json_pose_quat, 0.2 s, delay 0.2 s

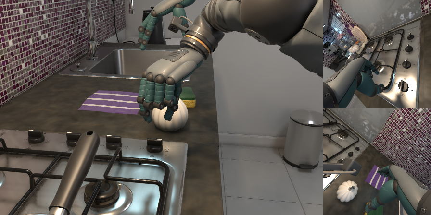R 468 -234 195, 0 0 -100, 100 0 0, 96, tips 15 -12 123, 21 106 124, 4 106 125, -13 107 122, -28 104 102. L 457 -5 107, 9 11 -99, -71 -69 -14, 19, tips 15 -22 124, 16 -68 125, 6 -43 74, -10 -40 65, -21 -38 60. Camera 382 555 353, 11 -92 -38, -99 -13 1
{"right": {"position": [0.468, -0.234, 0.195], "rotation": [0.001, -0.707, -0.707, 0.000], "gripper": 0.096, "thumb": [0.015, -0.012, 0.123], "index": [0.021, 0.106, 0.124], "middle": [0.004, 0.106, 0.125], "ring": [-0.013, 0.107, 0.122], "little": [-0.028, 0.104, 0.102]}, "left": {"position": [0.457, -0.005, 0.107], "rotation": [0.068, -0.918, 0.391, -0.019], "gripper": 0.019, "thumb": [0.015, -0.022, 0.124], "index": [0.016, -0.068, 0.125], "middle": [0.006, -0.043, 0.074], "ring": [-0.010, -0.040, 0.065], "little": [-0.021, -0.038, 0.060]}}

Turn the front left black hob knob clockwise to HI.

{"right": {"position": [0.468, -0.233, 0.196]}, "left": {"position": [0.462, -0.057, 0.072], "rotation": [0.082, -0.949, 0.302, -0.025], "gripper": 0.020, "thumb": [0.015, -0.023, 0.124], "index": [0.015, -0.071, 0.125], "middle": [0.006, -0.043, 0.075], "ring": [-0.010, -0.040, 0.066], "little": [-0.021, -0.039, 0.060]}}
